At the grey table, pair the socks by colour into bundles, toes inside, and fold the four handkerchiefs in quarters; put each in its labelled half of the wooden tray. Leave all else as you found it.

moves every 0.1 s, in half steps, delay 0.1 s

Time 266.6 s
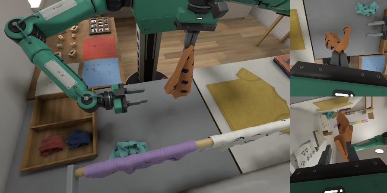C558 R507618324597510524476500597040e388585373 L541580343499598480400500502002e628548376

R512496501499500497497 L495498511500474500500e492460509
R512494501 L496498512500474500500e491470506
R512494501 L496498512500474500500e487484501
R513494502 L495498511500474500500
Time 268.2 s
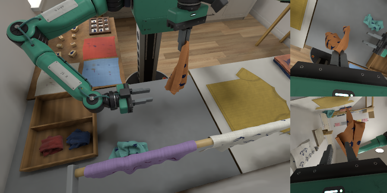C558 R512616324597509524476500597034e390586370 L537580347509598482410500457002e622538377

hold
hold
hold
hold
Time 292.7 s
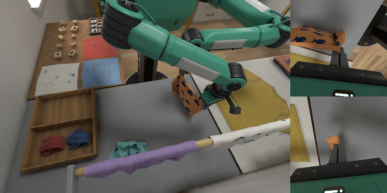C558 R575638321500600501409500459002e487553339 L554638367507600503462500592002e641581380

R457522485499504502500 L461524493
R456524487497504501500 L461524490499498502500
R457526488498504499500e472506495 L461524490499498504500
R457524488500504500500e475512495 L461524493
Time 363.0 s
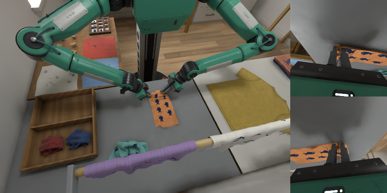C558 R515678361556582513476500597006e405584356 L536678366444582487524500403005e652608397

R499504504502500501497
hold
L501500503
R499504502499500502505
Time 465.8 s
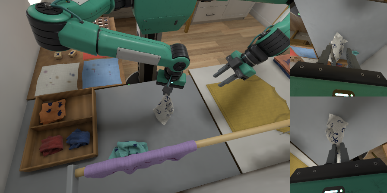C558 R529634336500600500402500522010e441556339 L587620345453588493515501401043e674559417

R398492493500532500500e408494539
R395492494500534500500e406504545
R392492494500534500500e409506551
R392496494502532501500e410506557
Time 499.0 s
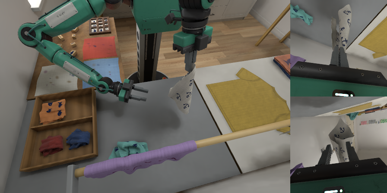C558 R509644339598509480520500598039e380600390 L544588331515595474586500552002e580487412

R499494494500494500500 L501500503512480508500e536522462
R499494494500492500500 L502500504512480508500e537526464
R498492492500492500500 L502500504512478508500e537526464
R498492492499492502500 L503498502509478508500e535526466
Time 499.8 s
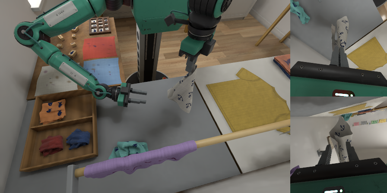C558 R508642335599509492508500600039e382596385 L544588331507600494565500576002e596497399

R499492494500492500500 L499498504508478510500
R499492494500494500500 L501498503508480510500
R499496497500496500500
L503500502501496503500
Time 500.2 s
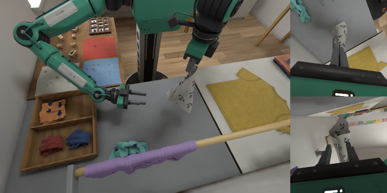C558 R508641333600509497503500600039e383595382 L544588331500600501552499585002e599499397

hold
hold
hold
hold
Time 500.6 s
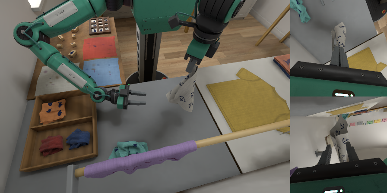C558 R508641333600509497503500600039e383595382 L544588331499600501551500586002e600499397

hold
hold
hold
hold
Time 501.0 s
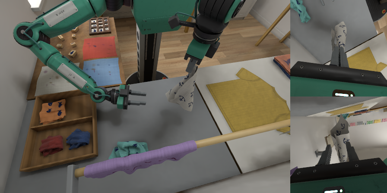C558 R508641333600509497503500600039e383595382 L544589331499600501552500586002e600499397

hold
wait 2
R512496501 L502498504500492500500e508510488
R520496499 L502498504500484500500e515514486
R524496497 L503498502500480500500
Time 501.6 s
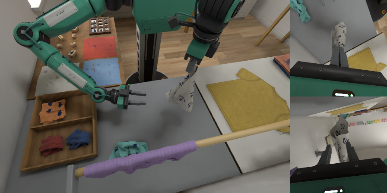C558 R508641333600509497503500600039e384595382 L544588331500600501550500587002e601500397

R524496497500500500497 L503498502500480500500
R523494499498500499497 L501496503500480500500
R522496500 L499498504500480500500
R522496500 L501498503500480500500e503508492
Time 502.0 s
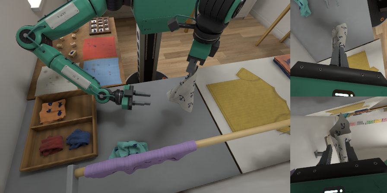C558 R514640332600509498503500600036e386597379 L544588331499600501536499593002e601500397

R523496499 L503498502498480499500e513514487
R524496497 L503498502500480500500
R523496499 L502498504500482500500
L501498503500488500500
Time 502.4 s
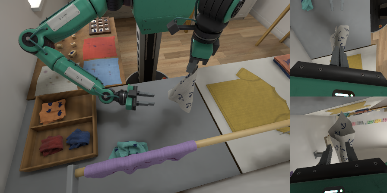C558 R518640332600509497503500600036e389599376 L544588331500600501521499598002e602500396

hold
R501498503 L502498504
hold
hold
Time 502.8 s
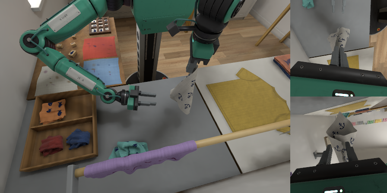C558 R520640331600509497503500600036e389599376 L544588331500600501516499599002e601500396

hold
hold
hold
hold
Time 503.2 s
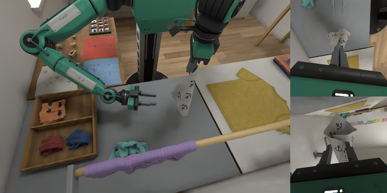C558 R520640331600509497503500600036e389599375 L544588331500600501516499599002e601500396

hold
hold
hold
hold
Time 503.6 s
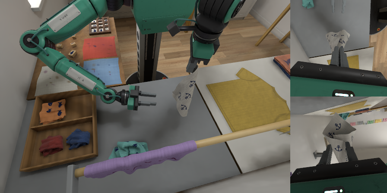C558 R520640331600509497503500600036e389599375 L544588331500600501516499599002e601500396

hold
hold
hold
hold
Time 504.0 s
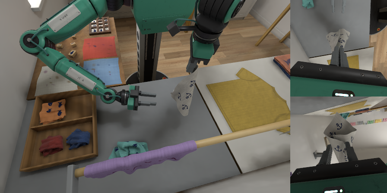C558 R520640331600509497503500600036e389599375 L544588331500600501516499599002e601500396

hold
hold
hold
hold
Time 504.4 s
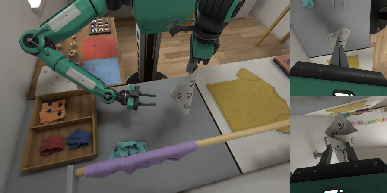C558 R520640331600509497503500600036e389599375 L544588331500600501516499599002e601500396

hold
hold
hold
hold
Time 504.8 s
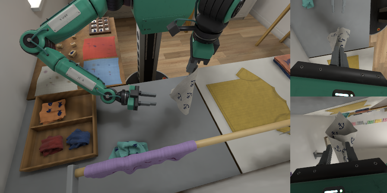C558 R520640331600509497503500600036e389599375 L544588331500600501516499599002e601500396

hold
hold
hold
hold
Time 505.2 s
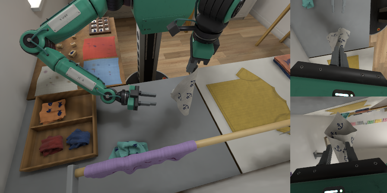C558 R520640331600509497503500600036e389599375 L544588331500600501516499599002e601500396

hold
hold
hold
hold
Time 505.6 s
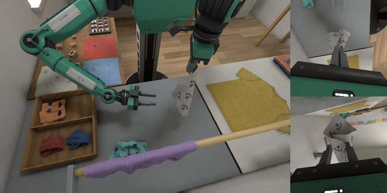C558 R520640331600509497503500600036e389599375 L544588331500600501516499599002e601500396

hold
hold
hold
hold
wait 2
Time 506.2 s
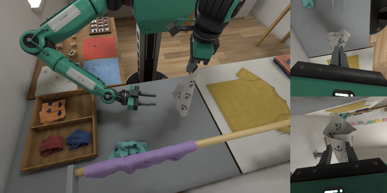C558 R520640331600509497503500600036e389599375 L544588331500600501516499599002e601500396

hold
hold
hold
hold
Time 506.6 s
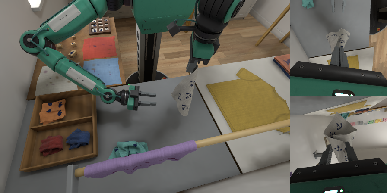C558 R520640331600509497503500600036e389599375 L544588331500600501516499599002e601500396

hold
hold
hold
hold
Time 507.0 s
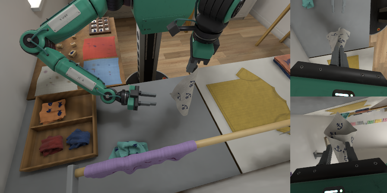C558 R520640331600509497503500600036e389599375 L544588331500600501516499599002e601500396

hold
hold
hold
hold
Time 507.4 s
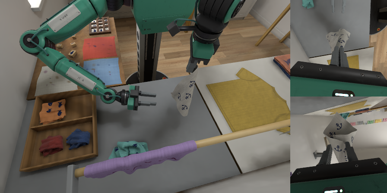C558 R520640331600509497503500600036e389599375 L544588331500600501516499599002e601500396

hold
hold
hold
hold
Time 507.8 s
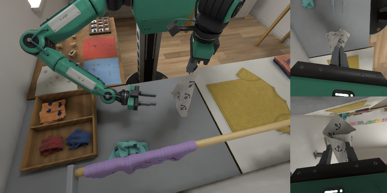C558 R520640331600509497503500600036e389599375 L544588331500600501516499599002e601500396

hold
hold
hold
hold
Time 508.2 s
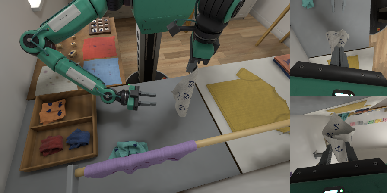C558 R520640331600509497503500600036e389599375 L544588331500600501516499599002e601500396

hold
hold
hold
hold
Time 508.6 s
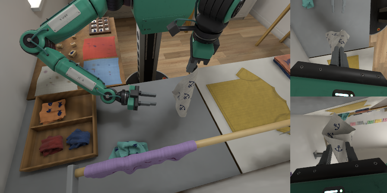C558 R520640331600509497503500600036e389599375 L544588331500600501516499599002e601500396

hold
hold
hold
hold
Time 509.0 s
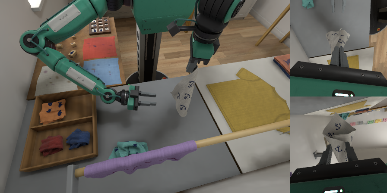C558 R520640331600509497503500600036e389599375 L544588331500600501516499599002e601500396

hold
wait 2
R510486510500502500497
R520476516500504500500
R524472519500504500500
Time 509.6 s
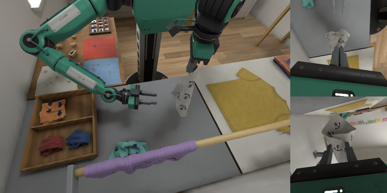C558 R521638333600509496504500600033e389599376 L544588331500600501516499599002e601500396

R522472520500504500500
R521472519500506500500
R520474516
R514482512499502502500
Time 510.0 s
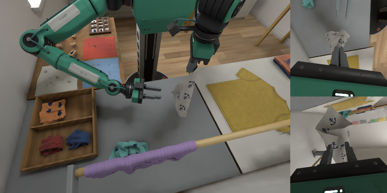C558 R526632336599509493507500600033e389599376 L544588331500600501516499599002e601500396

hold
R502498501500500500500
hold
hold
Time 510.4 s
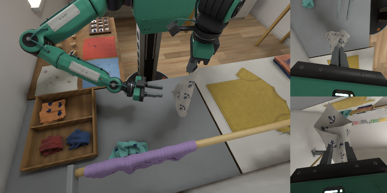C558 R527631337599509492508500600033e389599376 L544588331500600501516499599002e601500396

hold
hold
hold
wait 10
L501498503500498500500
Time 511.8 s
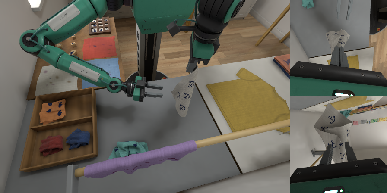C558 R527631337599509492508500600033e389599376 L544588331500600501516499599002e601500396

L501498503500496500500
R501498503500502500497 L503498502500494500500
L503498502500494500500
R502498504499502497500 L502498504500492500500
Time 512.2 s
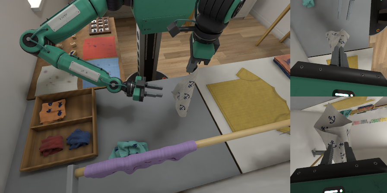C558 R527631337599509491509500600030e389599376 L544588331500600501513499599002e601500397

R503498502 L501498503498490499500
L501498503498488499500
R502498501498502499500 L502498504500486500500
R502500501 L502500504500484500500
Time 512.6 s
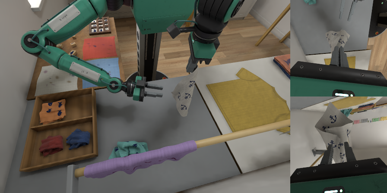C558 R527631337599508491509500600030e389601377 L544588331500600500504500600002e600499397

R502500501499504497500 L501500503500482500500
L501498503500480500500
R501498503499502497500 L501498503500480500500
R502498501499504497497 L503498502499480502500
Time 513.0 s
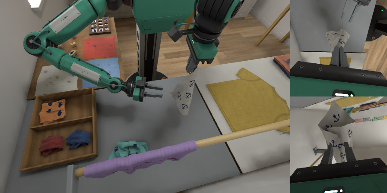C558 R527631337599506488512500599030e389603378 L544588331500600501490499600002e598498398

R503500502499504497500 L503498502499478502500
R503500502499504497500 L502498504500478500500
L502498504500480500500
R502500501499502497500 L501498503500482500500
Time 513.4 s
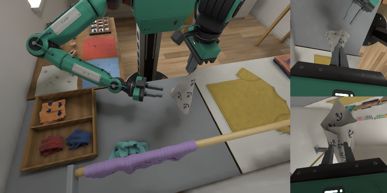C558 R527632337599504485515500599027e389606380 L544589331499600500474499597002e596497399

L501498503500482500500
R502500501498504499500 L502498501500482500500
R502498501498504499500 L503498502500486500500
R502498504499502497500 L502498504500488500500
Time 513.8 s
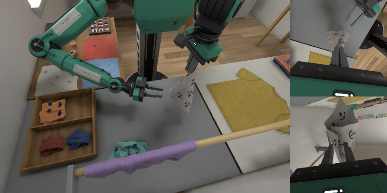C558 R527632336599502483517500599027e389609381 L544589331499600501461499592002e594496400

L502498504500488500500
L502498504500490500500
R502500501500502500500 L502498504500494500500
L501498503500496500500
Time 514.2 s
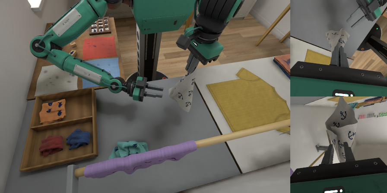C558 R527632336598501482518500598027e389610382 L544588331499600501454499589002e593495401

L501498503500496500500
R501496503498500499500
hold
hold
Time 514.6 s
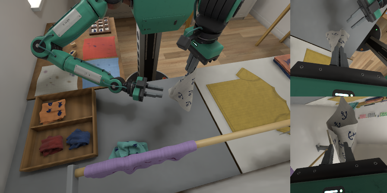C558 R527632336598500482518500598027e389611383 L544588331499600501452499588002e592495401

hold
hold
hold
hold
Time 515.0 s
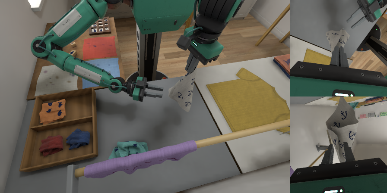C558 R527632336598500482518500598027e389611383 L544588331499600501452499588002e592495401

hold
hold
hold
hold
hold
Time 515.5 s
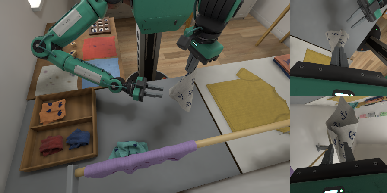C558 R527632336598500482518500598027e389611383 L544588331499600501452499588002e592495401

hold
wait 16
R515500496500500500497
R526502491
R528502488 L503500502500498500500
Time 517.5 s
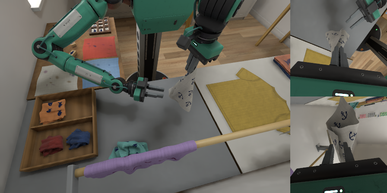C558 R529632335598500482518500598024e390612382 L544588332499600501452499588002e592495401

R527502489
R525502493
R522500496
R521498498
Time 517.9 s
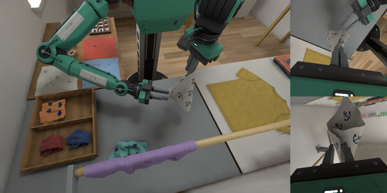C558 R534633333598500482518500598024e395615378 L544589331499600501452499587002e592495401

R521498498
R519500496
R518500498
R517498500
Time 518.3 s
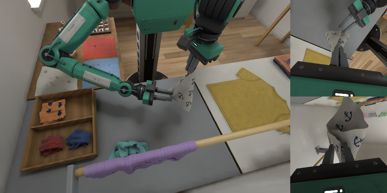C558 R538633332598500482518500598024e398617375 L544589331499600501452499588002e592495401

R516496501
hold
hold
hold
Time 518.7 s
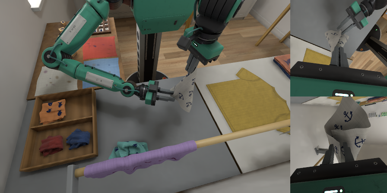C558 R541633332598500482518500598024e400618374 L544589331499600501452499588002e592495401

hold
hold
hold
hold
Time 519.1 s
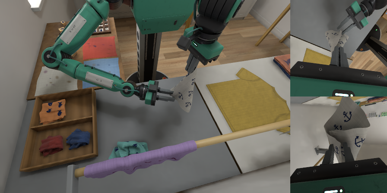C558 R541633332598500482518500598024e400618374 L544589331499600501452499588002e592495401

hold
hold
hold
hold
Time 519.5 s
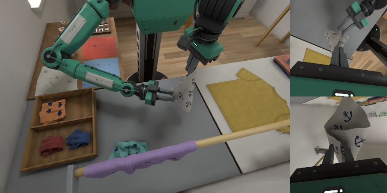C558 R541633332598500482518500598024e400618374 L544589331499600501452499588002e592495401

hold
hold
hold
hold
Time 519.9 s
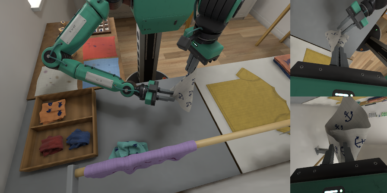C558 R541633332598500482518500598024e400618374 L544589331499600501452499588002e592495401

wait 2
R499494502500500500491
R498490503
R498492503
hold
